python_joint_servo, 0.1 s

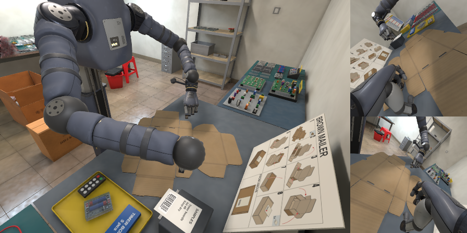R joints 49 41 -45 59 102 -90 -93, 544 -281 104, -4 14 -99, -17 97 14, 29, tips 16 17 107, 16 77 107, 6 44 74, -10 40 66, -21 39 60. L joints 52 43 -85 100 77 -32 -26, 456 61 40, 4 -13 -99, -28 95 -14, 28, tips 16 -17 106, 16 -77 107, 6 -44 74, -10 -40 66, -21 -39 60. Torso joints 767. Base. Camera 630 -657 557, -26 77 -58, 94 35 5
right.servo_j([0.862, 0.714, -0.791, 1.038, 1.783, -1.576, -1.631])
right.gripper.move(0.029)
right.move_thumb(0.016, 0.017, 0.107)
right.move_index(0.016, 0.077, 0.107)
right.move_middle(0.006, 0.044, 0.074)
right.move_ring(-0.010, 0.040, 0.066)
right.move_little(-0.021, 0.039, 0.060)
left.servo_j([0.901, 0.758, -1.479, 1.748, 1.339, -0.551, -0.449])
left.gripper.move(0.028)
left.move_thumb(0.016, -0.017, 0.106)
left.move_index(0.016, -0.077, 0.107)
left.move_middle(0.006, -0.044, 0.074)
left.move_ring(-0.010, -0.040, 0.066)
left.move_little(-0.021, -0.039, 0.060)
torso.move(0.767)
base.move(0.000, 0.000, 0.000)

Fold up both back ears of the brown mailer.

right.servo_j([0.893, 0.595, -0.829, 0.825, 1.729, -1.604, -1.827])
right.gripper.move(0.028)
right.move_thumb(0.016, 0.016, 0.107)
right.move_middle(0.006, 0.044, 0.075)
left.servo_j([0.901, 0.758, -1.479, 1.749, 1.336, -0.552, -0.446])
